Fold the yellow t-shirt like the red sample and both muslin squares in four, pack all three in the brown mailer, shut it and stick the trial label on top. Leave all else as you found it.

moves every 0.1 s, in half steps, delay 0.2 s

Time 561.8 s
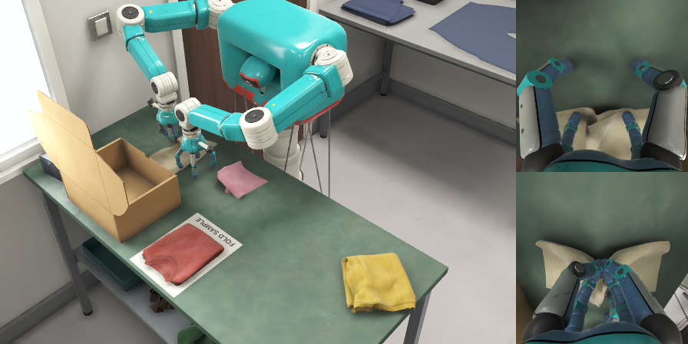C541 R418804653500600500600500506000t500496623i504500624m500506622r490500624e386724712 L440814626503600497499497400093t500554623i554500623m500447623r448500624e494746583

L504480499499496498500
L504476499499496498500m500499500r499500500
L503482500
Lm500499500r501500500
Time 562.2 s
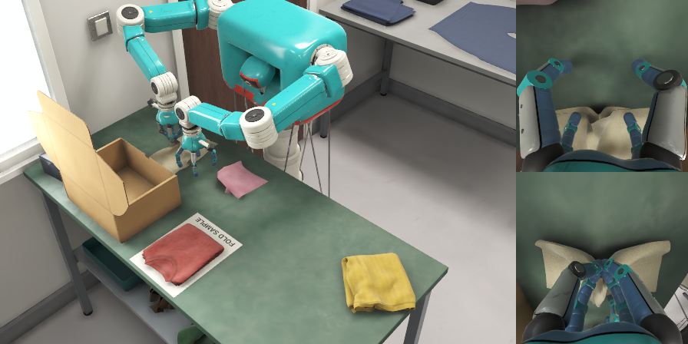C541 R418804653500600500600500506000t500496623i504500624m500506622r490500624e386724712 L441811625504600497501497400094t500554623i554500623m500447623r445500624e494745582

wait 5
Lt500499500i499500500r500500499
L502496503t500491500i490500500m500508500r508500500
L503496505t500488500i487500500m500511500r511500500
L502496506i488500500m500511500r512500500
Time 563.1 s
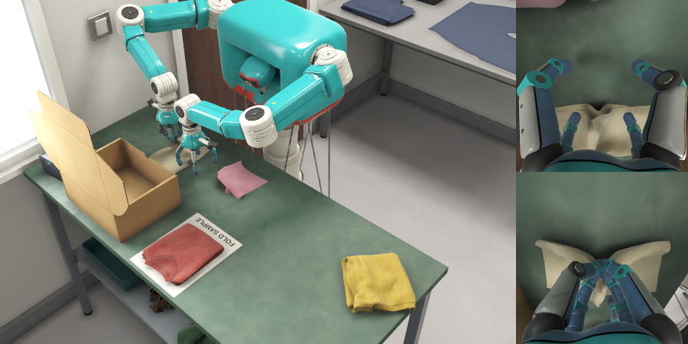C541 R418804653500600500600500506000t500496623i504500624m500506622r490500624e386724712 L441810625504600497501496400094t500554623i554500623m500446624r446500623e494744582

L501496504t500494500i488500500m500511500r512500500
L501494504t500497500i488500500m500512500r512500500
L502494506t500495500i490500500m500512500r512500500
L502496506t500489500i495500500m500506500r505500500
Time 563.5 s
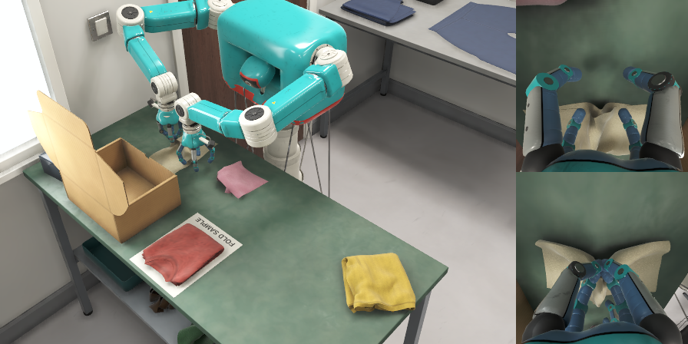C541 R418804653500600500600500506000t500496623i504500624m500506622r490500624e386724712 L441810626504600497501496400070t500542623i539500623m500459624r459500623e493744582

L501496504i496500500m500505500r505500500
L501496504t500491498i486500496m500514496r514500496
L502496506t500497500i498500500m500503500r503500500
L502496506
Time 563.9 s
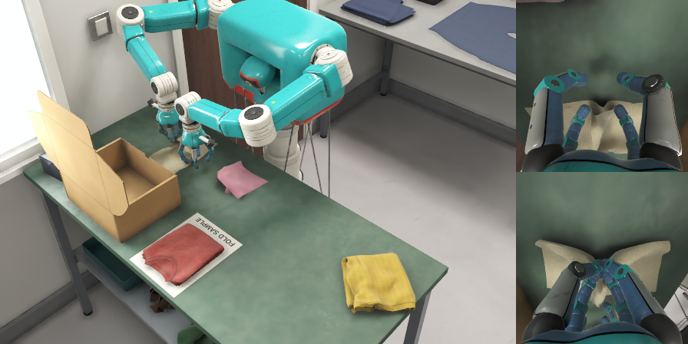C541 R418804653500600500600500506000t500496623i504500624m500506622r490500624e386724712 L441809627504600497501496400051t500532623i532500623m500467624r467500623e493744583

L501494504m500495501
L501494504501500502500
L502496506
L502496506i501500500
